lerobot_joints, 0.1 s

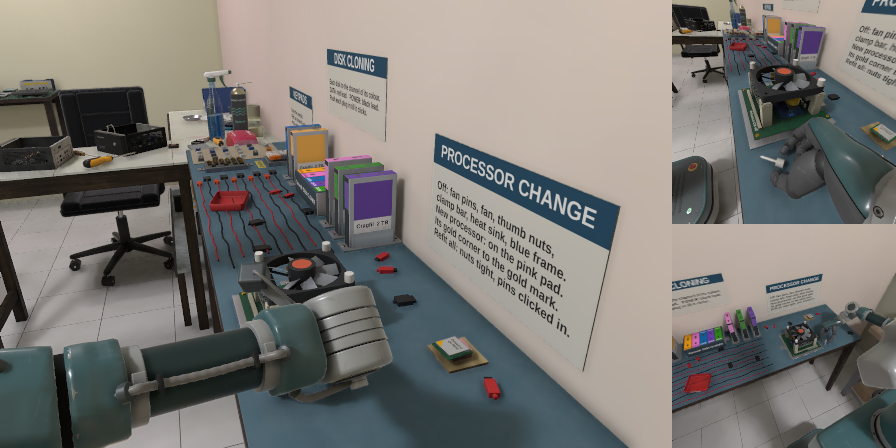R joints 53 66 -60 78 123 -72 -38, 497 -287 14, -38 35 -86, 68 73 0, 15, tips 16 25 124, 15 68 125, 7 43 68, -10 41 60, -22 40 55. Torso joints 607. Base. Camera 371 -773 429, 34 86 -38, 93 -37 -1
{"j1.pos": 52.8, "j2.pos": 65.6, "j3.pos": -59.7, "j4.pos": 77.8, "j5.pos": 123.2, "j6.pos": -72.1, "j7.pos": -38.0, "grip.pos": 16, "thumb_x.pos": 15.7, "thumb_y.pos": 25.1, "thumb_z.pos": 124.1, "index_x.pos": 15.3, "index_y.pos": 67.6, "index_z.pos": 125.2, "middle_x.pos": 6.6, "middle_y.pos": 42.7, "middle_z.pos": 67.9, "ring_x.pos": -9.7, "ring_y.pos": 41.5, "ring_z.pos": 59.6, "little_x.pos": -21.7, "little_y.pos": 39.5, "little_z.pos": 55.3, "t1.pos": 607.3, "forward.pos": 0.0, "left.pos": 0.0, "turn_left.pos": 0.0}

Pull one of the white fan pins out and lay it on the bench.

{"j1.pos": 53.0, "j2.pos": 65.7, "j3.pos": -59.6, "j4.pos": 78.0, "j5.pos": 123.1, "j6.pos": -72.3, "j7.pos": -37.7, "grip.pos": 20, "thumb_x.pos": 14.7, "thumb_y.pos": 24.2, "thumb_z.pos": 124.1, "index_x.pos": 14.8, "index_y.pos": 68.9, "index_z.pos": 125.2, "middle_x.pos": 6.6, "middle_y.pos": 43.3, "middle_z.pos": 73.2, "ring_x.pos": -9.7, "ring_y.pos": 40.0, "ring_z.pos": 65.2, "little_x.pos": -21.2, "little_y.pos": 39.6, "little_z.pos": 58.2, "t1.pos": 607.3, "forward.pos": -0.1, "left.pos": 0.0, "turn_left.pos": 0.0}
